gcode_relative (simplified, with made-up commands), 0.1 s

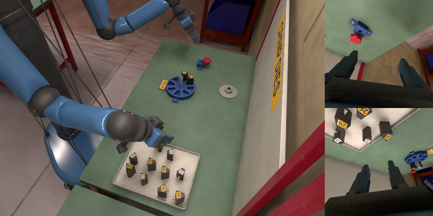R 600 -96 158, 24 57 -79, -92 39 0, 43. L 457 500 145, 42 32 -85, -60 80 0, 94. Camera 788 -462 800, -30 56 -78, 88 47 0

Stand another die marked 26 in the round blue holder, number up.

T1 G91 G1 X6.2 Y-23.5 Z1.3
